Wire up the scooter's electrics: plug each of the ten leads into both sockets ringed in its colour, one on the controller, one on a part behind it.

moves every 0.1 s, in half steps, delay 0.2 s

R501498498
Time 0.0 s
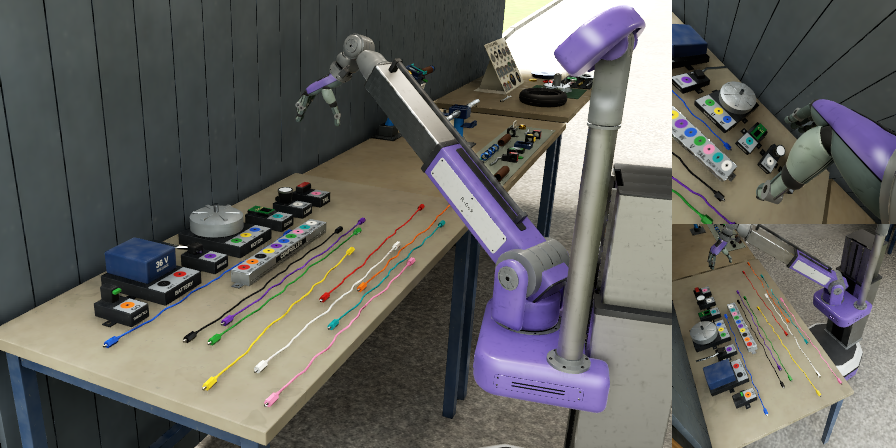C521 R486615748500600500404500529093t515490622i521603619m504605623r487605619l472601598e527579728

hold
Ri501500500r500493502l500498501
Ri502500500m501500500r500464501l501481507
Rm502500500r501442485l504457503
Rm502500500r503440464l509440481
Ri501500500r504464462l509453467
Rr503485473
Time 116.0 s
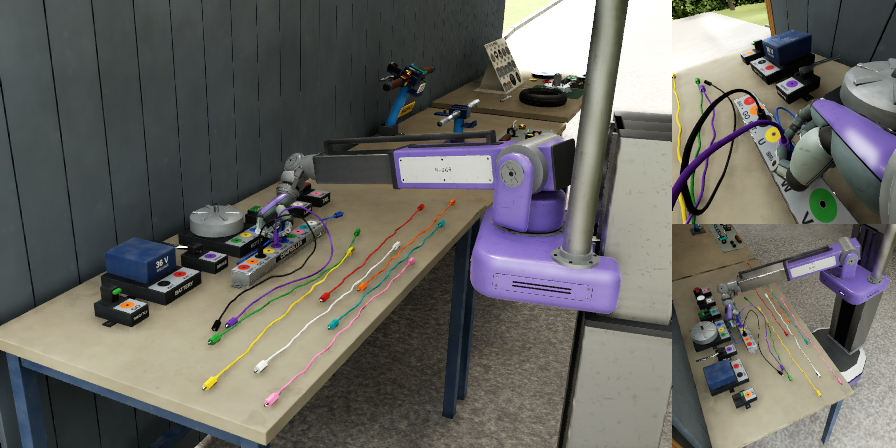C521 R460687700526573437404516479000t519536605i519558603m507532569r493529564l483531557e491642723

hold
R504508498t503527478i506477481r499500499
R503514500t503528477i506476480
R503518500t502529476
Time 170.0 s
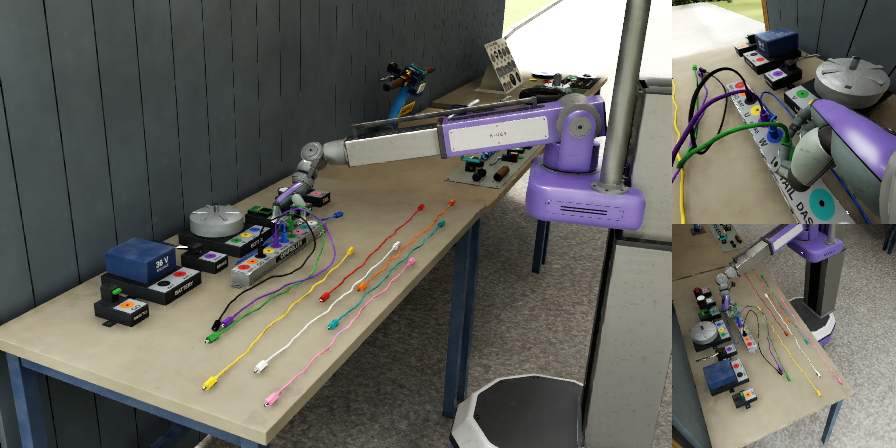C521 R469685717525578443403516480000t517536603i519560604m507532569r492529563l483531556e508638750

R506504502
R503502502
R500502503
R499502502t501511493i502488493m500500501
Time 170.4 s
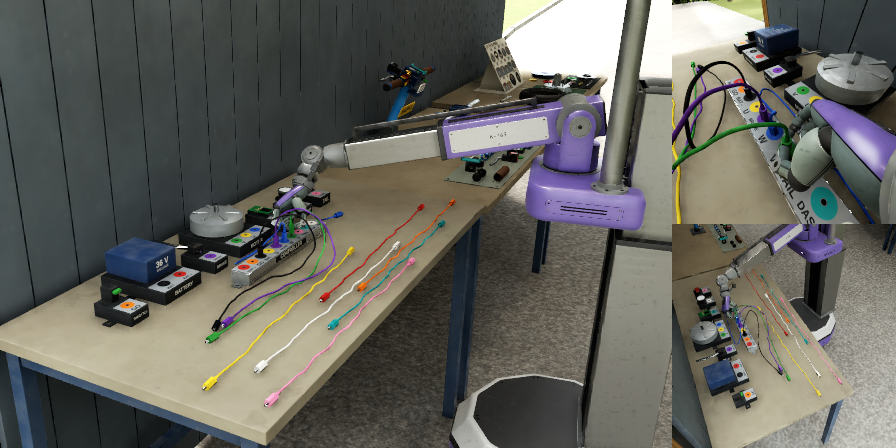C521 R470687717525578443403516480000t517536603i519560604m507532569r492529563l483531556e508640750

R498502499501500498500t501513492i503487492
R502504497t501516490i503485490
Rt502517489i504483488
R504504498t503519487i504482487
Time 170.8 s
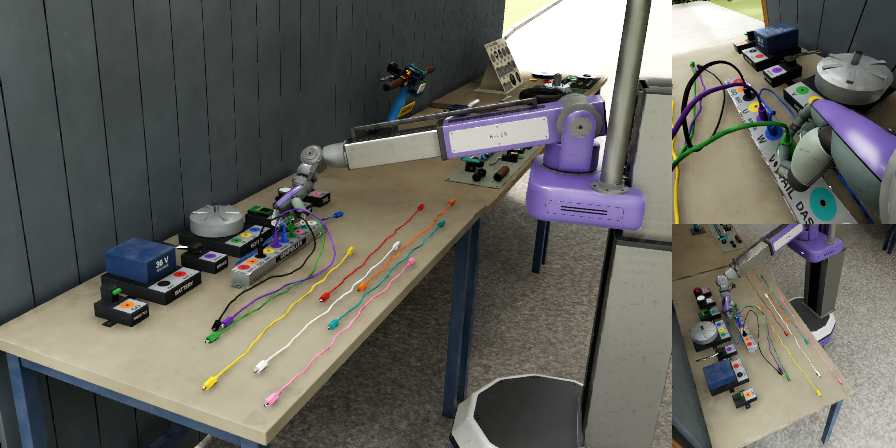C521 R469687717525578443403516480000t517536603i519560604m507532570r492529563l483531556e507640750

Rt504520487i504481487
hold
hold
R502508501t505525481i506477481r499500500
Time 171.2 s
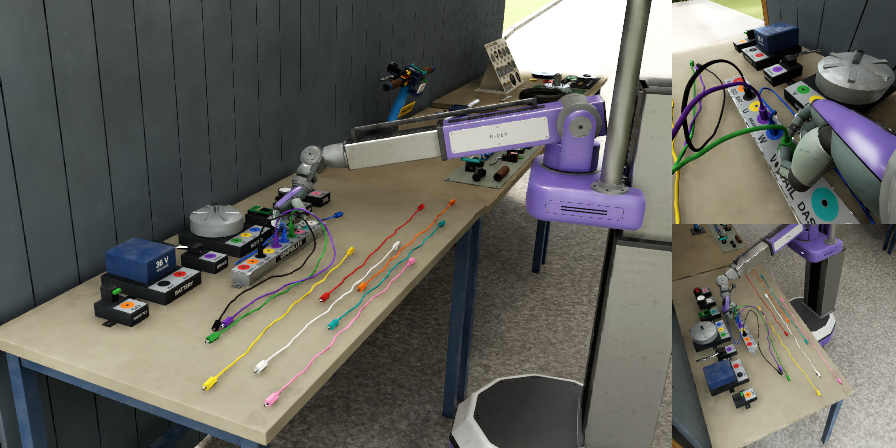C521 R469688717525578443403516480000t516537603i519559604m507532570r492529563l483531556e508640749

R503514502t505526480i506476480
R503518502t505526479
R504520501500500500500r500500499
R503522500
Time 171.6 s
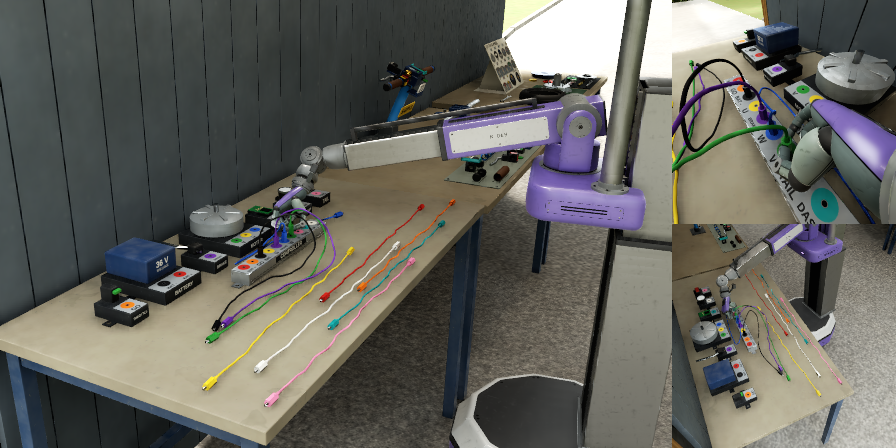C521 R469688717525578443403516480000t516537603i519559604m507532570r492529563l483531556e507641750

R504524498t505526480i506476479
R504520498
hold
hold
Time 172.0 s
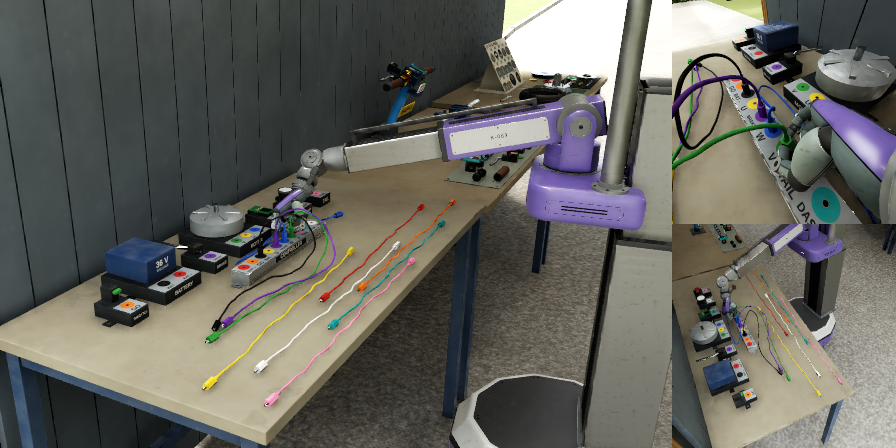C521 R469690717524579443403516480000t517537603i519559603m507532570r492529563l483531556e507643750

R503508500
R502500501
R503494502498500499500
R503488502
R503486502499500502500
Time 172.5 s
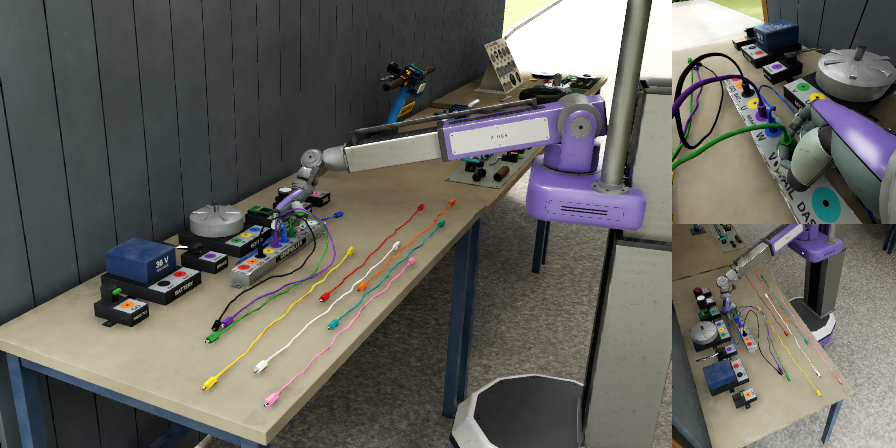C521 R469690717525579444403516480000t517537603i519559603m507532570r492529563l483531556e508642750

hold
hold
hold
R502500501t503515490i503485490l500500501
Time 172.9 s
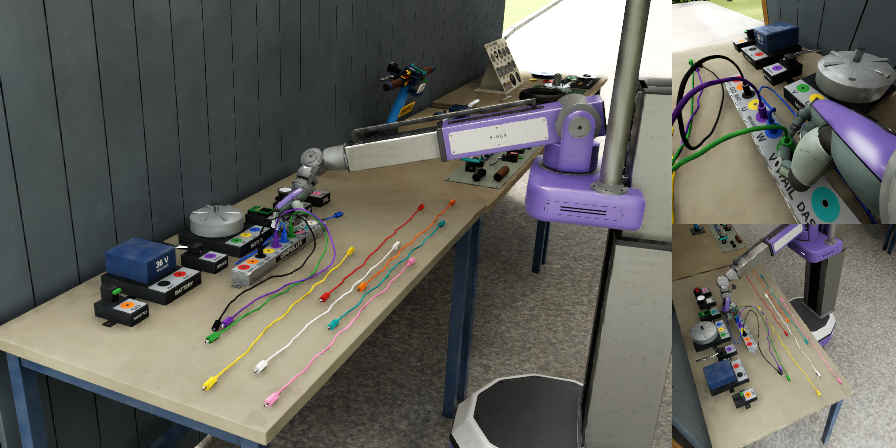C521 R469689717524579443403515480000t516537604i519560604m507532570r492529563l483531556e508642750

R502506501t501500500i500500499r500500501l500500501
R503506502t500499500i499501500r501500500l501500500
Ri499501500r500500499l501500500
R501498506t500499500r500500499
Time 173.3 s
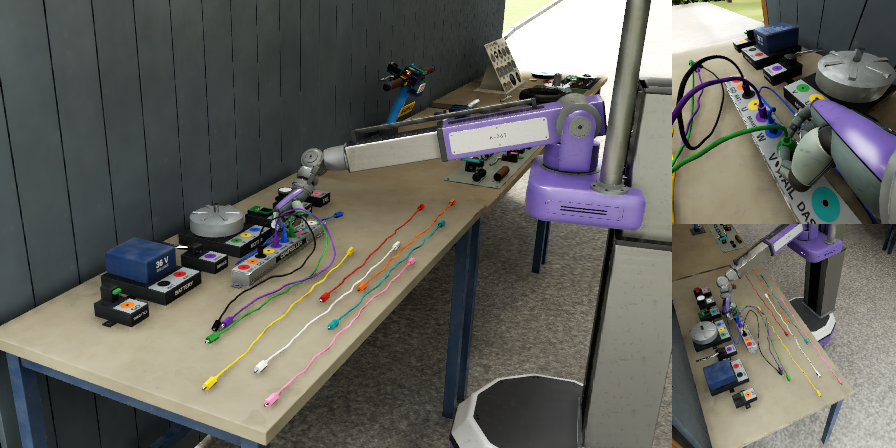C521 R469689717524578443403515480000t516537604i519560604m507532570r492529564l482531556e508642750

R500488510t500498500i500501500
R500472520t500495501i500504501m500500501r499500501l500500501
R500456526t500490500i499508501m500500503r499501505l500500502
R506444528510504500500t501492501i499506501m500501511r499500506l500500507
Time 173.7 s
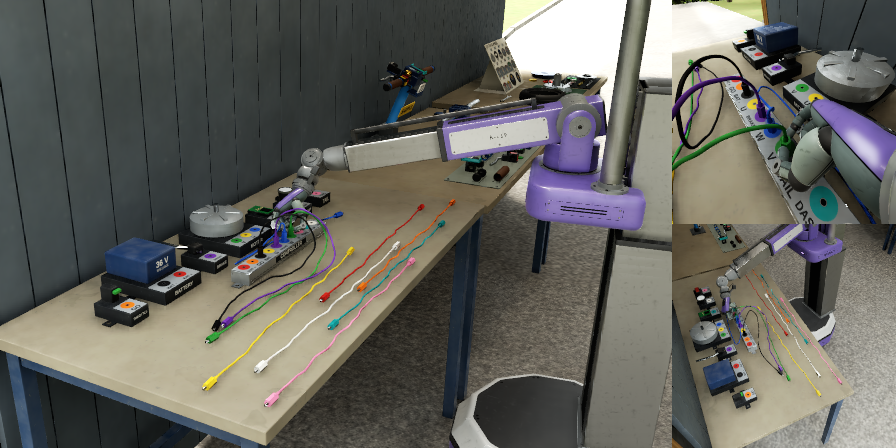C521 R469689718524579443403515480000t516535604i518562604m507532570r492529564l483531556e508642750

R516438522521506499500t501496499i499503500m500503513r500499507l500501510
R532442507537510498500t501500499r500501508l500500506
R546454493551512499500m500501503r500502506l500500505
R561468479565516497500m499501503r500502504l500501506
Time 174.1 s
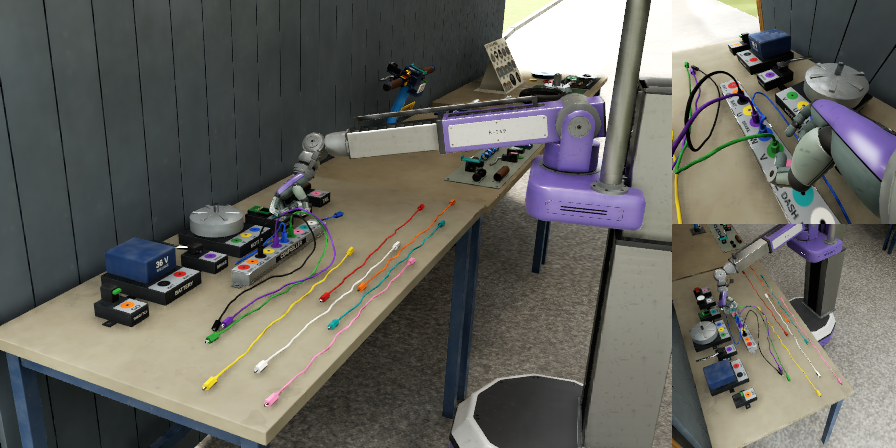C521 R470679723523582448403517483010t517526605i517569605m507533580r492529570l482531562e510631752

R570480471574520496500m499501503r500501503
R575488464580520498500l500501502
R574494463582520498500m500501502l500501501
R574502463581520497500
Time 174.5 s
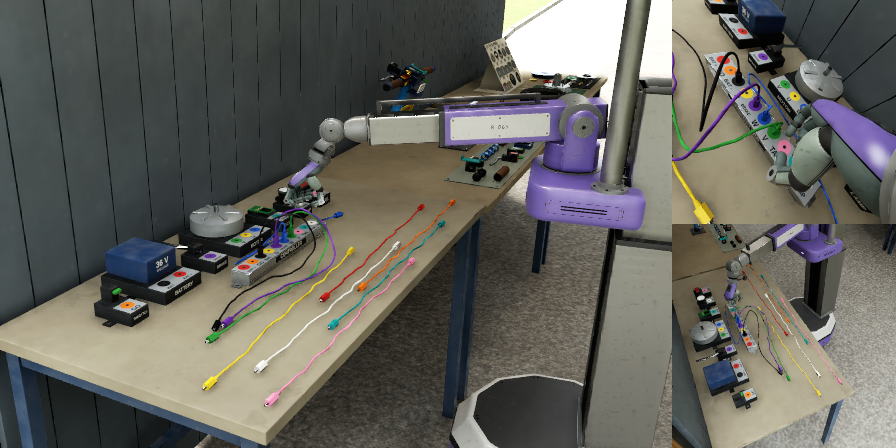C521 R481673721520597484402521503011t517526604i517569605m506535585r492531577l482532569e524617731

R572510465581520497500
R572516465581520497500l500500501
R568522467577520499500
R559526469565516497500
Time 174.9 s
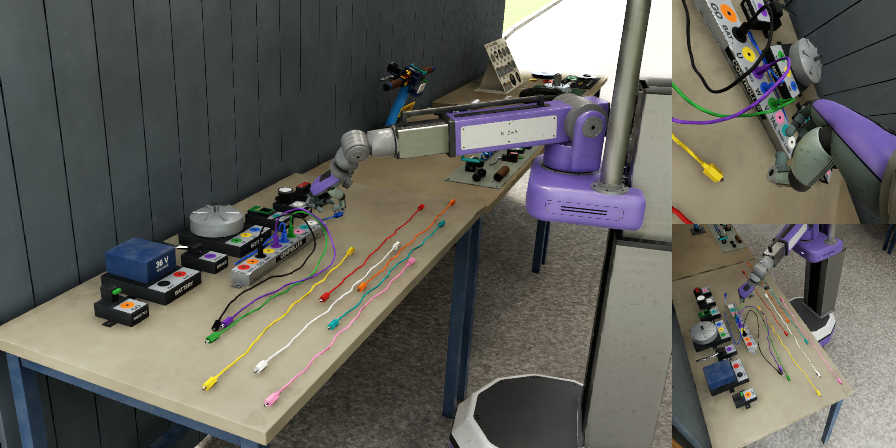C521 R496673716522591536405513527011t517527604i517569605m506536587r492531578l482532570e537619699

R547528475552514497500
R531532486534510498500
R518534493520506497500
R508524496
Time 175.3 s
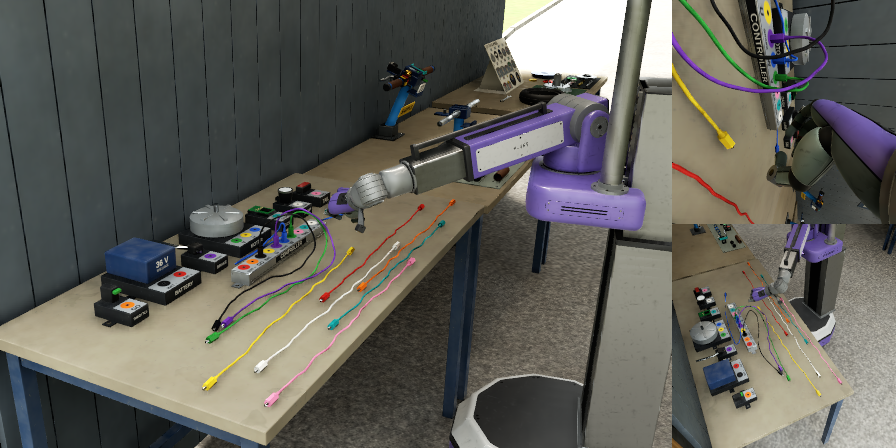C521 R509677712528566570409496541011t517527604i517569605m506536587r492531578l482532571e544636677

R503514500
R502506501
hold
hold
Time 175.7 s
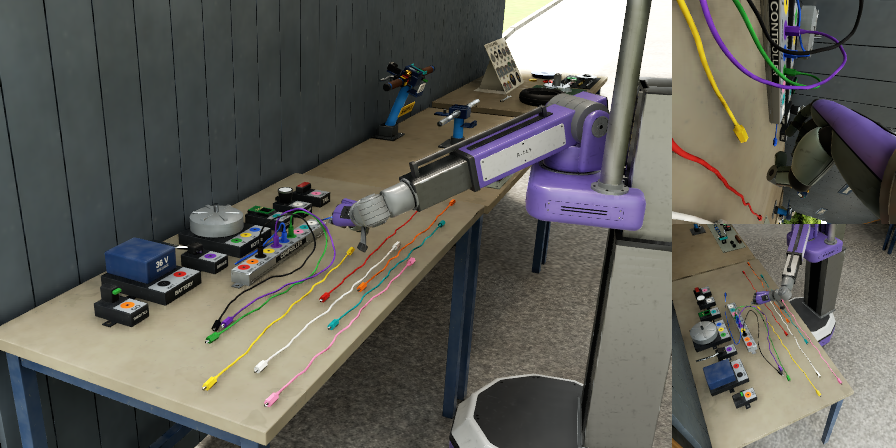C521 R511682711531559575410493543011t517527604i517569605m506536587r492531578l482532571e544643673

hold
hold
R502500501
R500500503
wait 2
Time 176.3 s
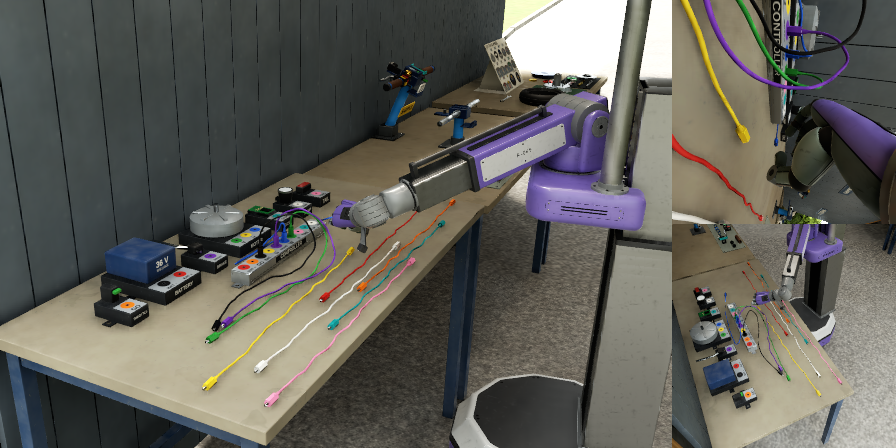C521 R511682711531559575410493543011t517527604i517569605m506536587r492531578l482532571e544644673

hold
R502508501500498500500t500503500i500497500
R501520498500496500500t500503499i500497499m500500499r500500499
R501532498502492501500t501510496i502490495m500499497r500499497l501500498
R501540498502490501500t500501500i500498500m500501500r500500499l501500500
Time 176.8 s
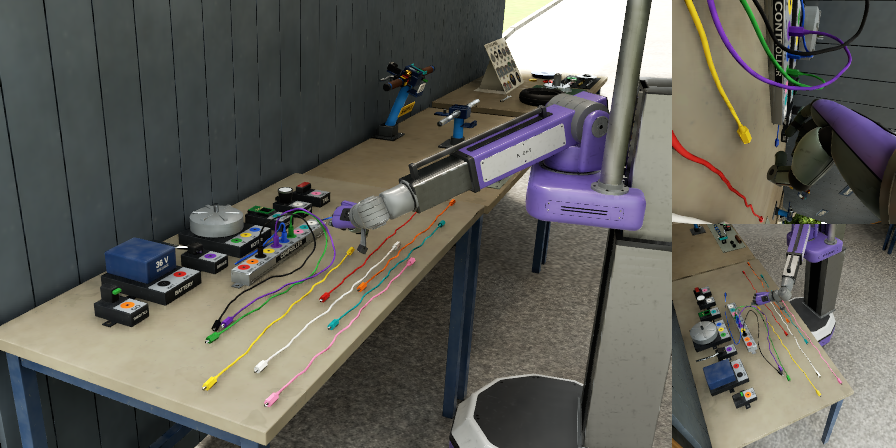C521 R511683711530559575409493542009t517528604i517568605m506536587r492531578l482532571e544644673

R501544498500492500500t501503500i501495499m500501500r500500499l501500500
R501544498500494500500t499497502i499503502m500501502r500501501l500500502
R500542500t500498501
R500536500
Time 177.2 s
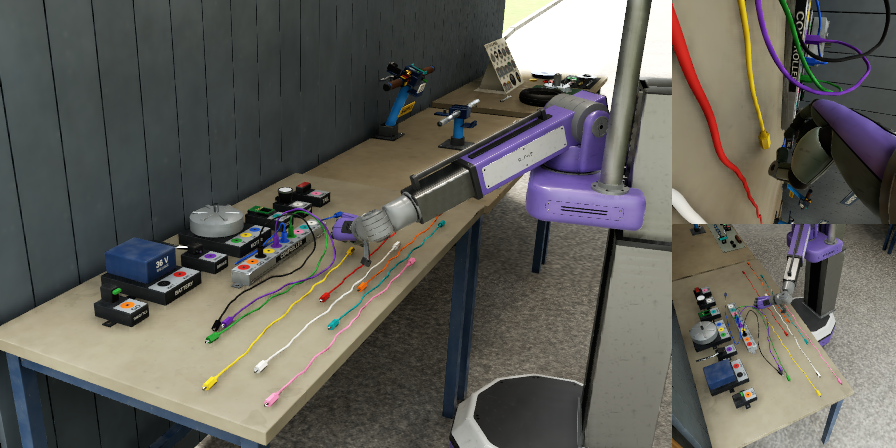C521 R511692710526558577407493536002t518533603i519562604m506536586r492531578l482532570e546652673

R502526501
R502516501
hold
hold
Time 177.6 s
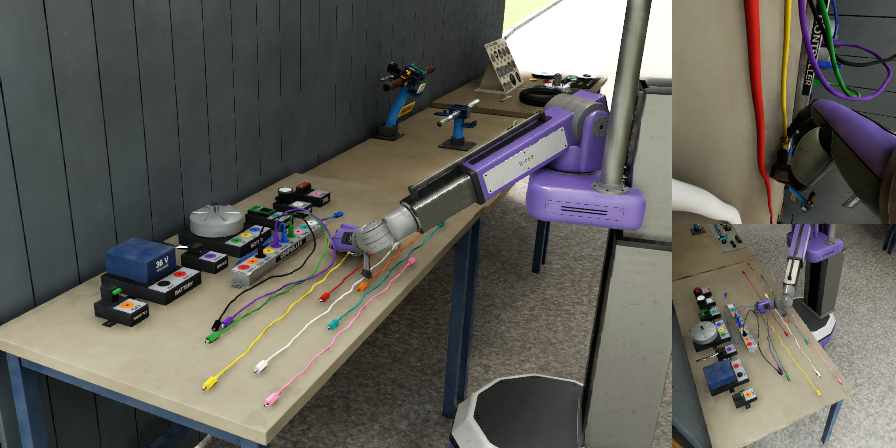C521 R510699710525558578407493536005t516531603i518565605m506536587r492532578l482532571e546658673

Rt503500502i500499500
Rt502504502i500496500
hold
Ri501495499
Rt503503500i501495499
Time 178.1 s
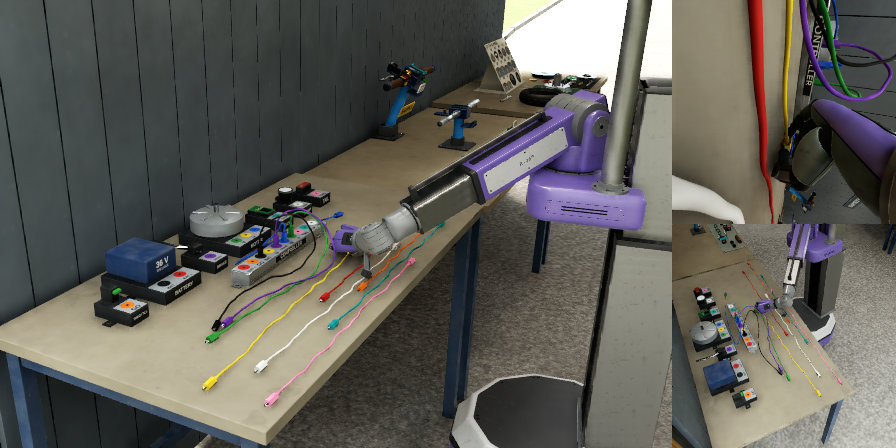C521 R510699710525558577407493536003t515533603i518564605m506536587r492532578l482532571e546659673

R503504502
Rt502499499i500498499
Rt503501498i501496497m500499497r500499497l501500498
Rt503504497i502493496m500498496r500499496l502499496
Rm500498496r500499496
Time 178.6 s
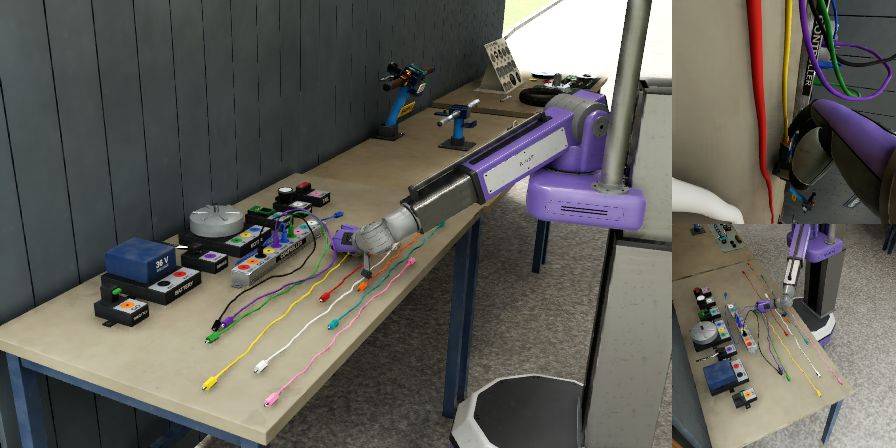C521 R510699710525558577407492536000t515534603i518563605m506536587r492532578l482532571e546659673

Rt502505498i501493497m500498496r500499496l502499496
Rm500498496r500499496l501499496
R502502501t502505498m500499496r500499496l501499496
Ri501493497m500499496r500499496l501499496
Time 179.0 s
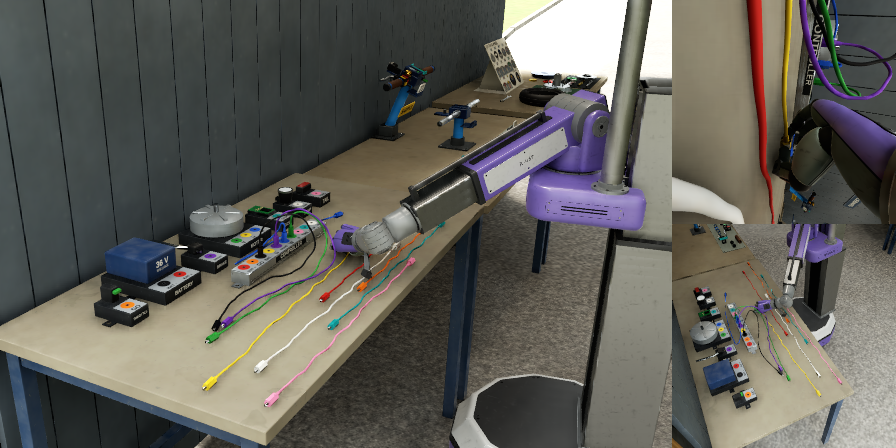C521 R510699710525558577407492536000t516535602i519562603m506534582r492530574l483531566e546659673

R502498501t502505498m500499496r500499496l501500497
R502490501m500499496r500499496l501500498
R502478501m500499496r500499496l500501498
R502472501t501504498i501496499m500499496r500499496
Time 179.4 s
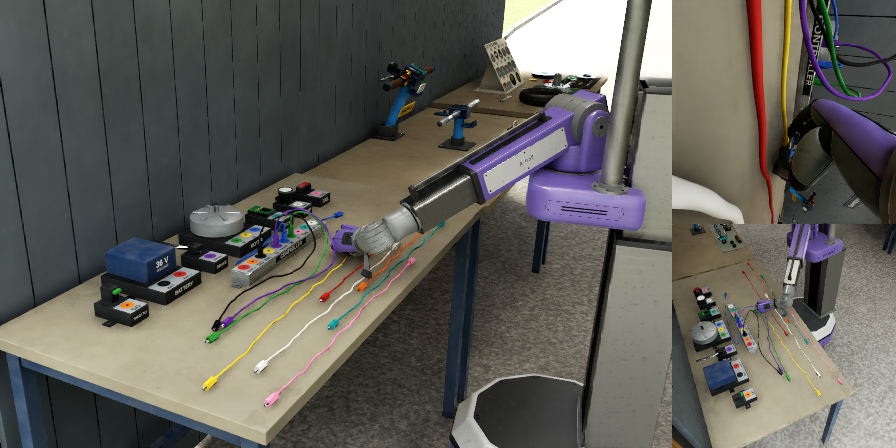C521 R510699710525558577407493536000t516535603i519561603m507532576r492529569l484530561e546659673

R502472501t500502499i500498500m500500497r499500497l500501499
R502480501m500501499r499501498l500501501
Rm500501501
Rt500502498m500501502r500501500l501500502
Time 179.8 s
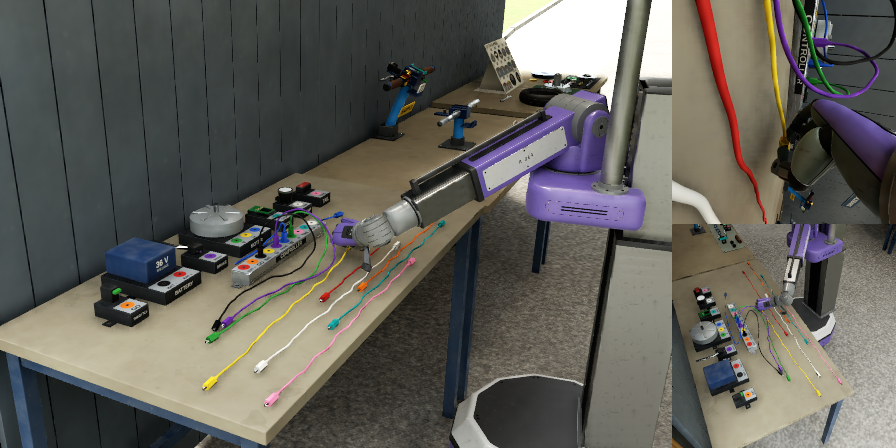C521 R510694710525558577407493536000t517535604i518561604m507532572r492528566l483530558e546655673

hold
Rt500503498i501496498m500500502l501500503
R502494501t500506496i501493496l501500502
R500488500t501509495i502491495m500500499r500500497l501500500
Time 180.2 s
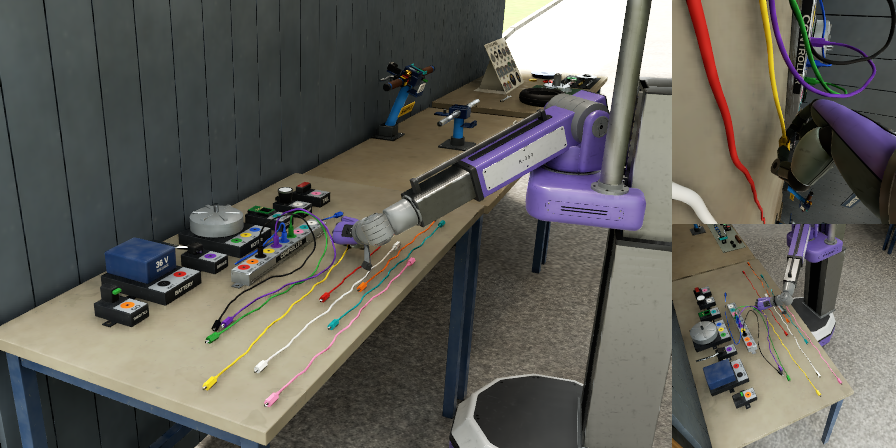C521 R511693710525558577407493536000t517535604i518562605m507533574r492529567l483531559e546654673

R497474500497498500500m500500497l501500499
R493462500492498501500t501510495i502491496m500500497r500500496l500500498
R481456498480496500500m500500497
R466454494468494498500t500511494
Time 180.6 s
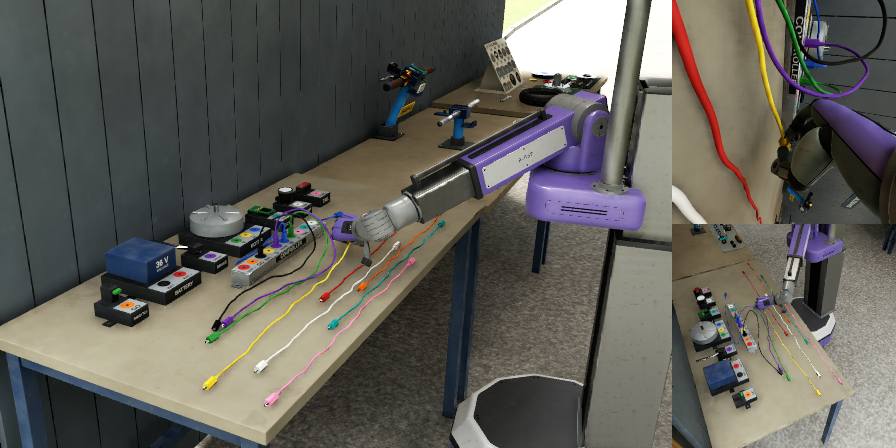C521 R510690710524559577407493535000t517535604i519559603m507533572r492529566l483531559e546651673

R449450491454490500500t502511494i501491495r499500498l501500500
R434450487443486502500
R425448486433484502500t502512493i501489494
R419448483428482502500t501514492i502488493
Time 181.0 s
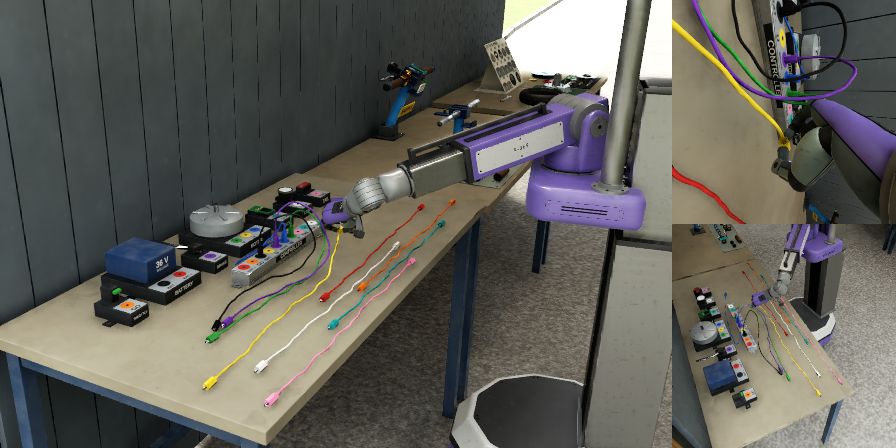C521 R501681707522577560405503531000t517535604i519559603m507533570r492529564l483531557e542636678

R417452484426482501500t502516490i503486491
R417458484426484501500t502518489i503484490
R417464484426484501500t503520487i504483488
R416470481425484503500t503522484i504481486
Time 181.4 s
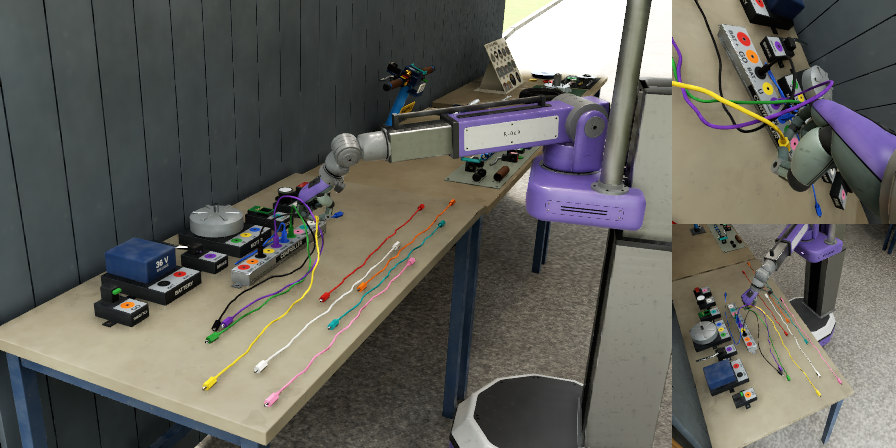C521 R485672701518597518402516514000t517535605i519558603m507533570r492529564l483530557e530618695

R418478482425484503500
R422486483429484501500
R430500486436486501500
R443520489448490503500
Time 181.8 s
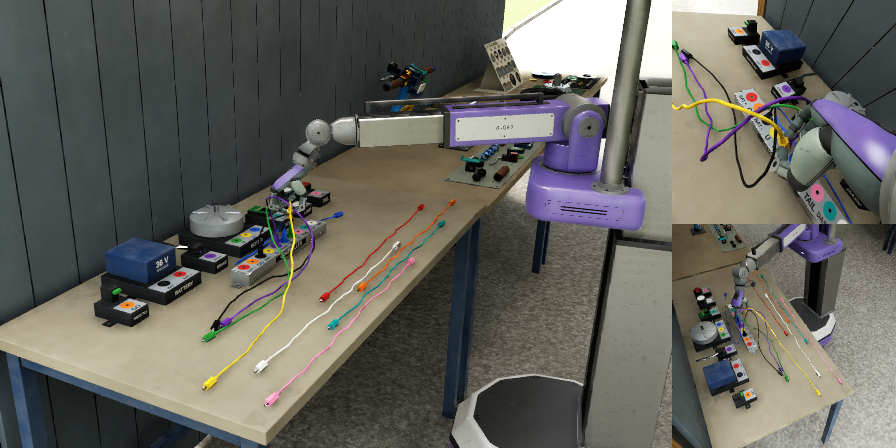C521 R467667695520593470402518493000t518535605i519558603m507533570r492529564l483530557e513614714

R460544492462492501500
R476560495474494500500
R491564498
R500556500
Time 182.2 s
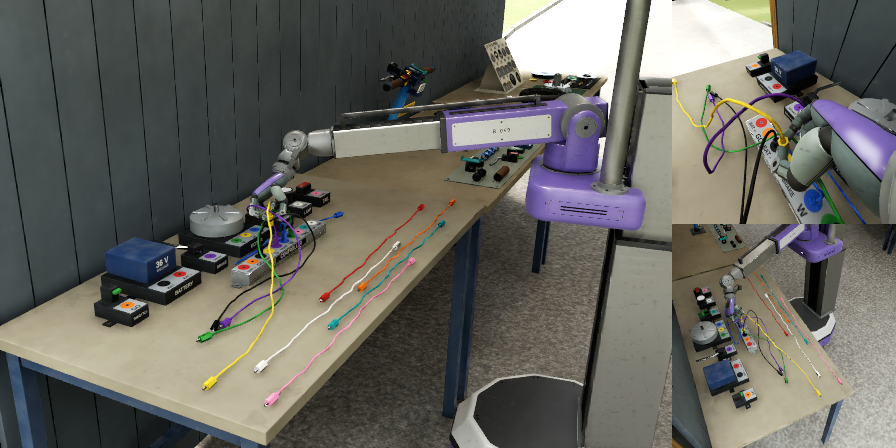C521 R456672691524579443403515480000t518536605i519558603m507533570r492529564l483530557e497625727

R504540501
R503524500t502521486i504483488l501500500
Rt502519487i504484489
Rt502520487
